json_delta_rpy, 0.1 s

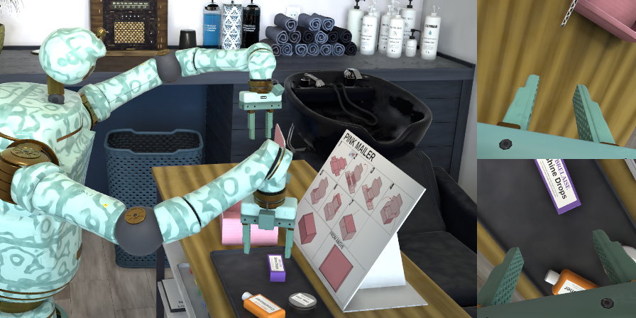R 616 -249 96, 3 17 -99, 99 -17 0, 76. L 612 288 189, 4 -13 -99, -95 -33 1, 38. Base. Camera 525 -1578 741, 1 95 -32, 100 0 4

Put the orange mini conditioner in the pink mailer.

{"right": {"position": {"x": 1.3, "y": -17.1, "z": -0.9}, "rotation": {"roll": 0.0, "pitch": 0.1, "yaw": 6.6}}}
